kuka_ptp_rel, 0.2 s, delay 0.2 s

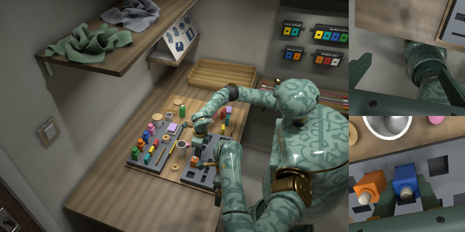R joints 97 12 -83 93 -135 118 41, 485 0 85, 0 0 -100, 0 -100 0, 33. L joints 145 70 -101 139 164 -121 112, 318 266 230, 0 0 -100, 0 -100 0, 110. Torso joints 237. Base. Camera 267 797 1058, 29 -68 -67, -93 -37 -3

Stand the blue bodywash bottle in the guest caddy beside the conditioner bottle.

R: PTP_REL {A1 -0.57, A2 0.16, A3 -0.23, A4 0.24, A5 -0.28, A6 -0.49, A7 0.32}
R: GRIP(29.3)
